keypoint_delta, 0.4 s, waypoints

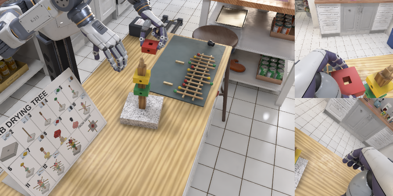R -117 501 678, -1 100 1, 91 1 -42, 80, tips 15 -1 124, 21 95 125, 4 94 125, -12 95 122, -28 94 107. L 21 590 903, -17 79 -59, -96 1 28, 54, tips 15 -9 125, 24 -78 126, 6 -78 125, -11 -42 56, -22 -42 51. Base. Camera 882, 0 70 71, 100 -1 0

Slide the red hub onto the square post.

R500500500495499502503499498t501500499i500500500r500499500l500501500 L469450425521499490495499505t501485499i499508499m500507498r501501501l501500500 B500500500
